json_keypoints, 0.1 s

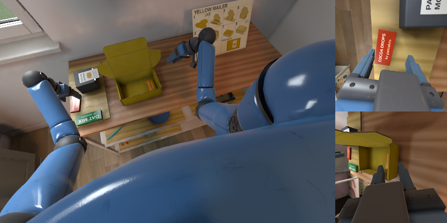R 595 -289 186, 41 54 -73, 16 -84 -53, 34. L 664 292 92, 19 -6 -98, -25 -97 1, 74. Base. Camera 85 -25 767, 37 -18 -91, -43 -90 0
{"right": {"points": [545.6, -354.3, 274.0, 590.6, -266.8, 200.2, 599.2, -312.0, 171.7]}, "left": {"points": [641.4, 299.6, 209.9, 652.4, 246.7, 92.9, 676.1, 337.8, 91.8]}, "base": [0.0, 0.0, 0.000]}

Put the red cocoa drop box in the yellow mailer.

{"right": {"points": [545.6, -354.6, 273.9, 590.5, -267.1, 200.1, 599.1, -312.3, 171.6]}, "left": {"points": [643.6, 308.8, 207.4, 655.2, 256.5, 90.2, 678.6, 347.7, 89.6]}, "base": [0.0, -0.1, 0.000]}
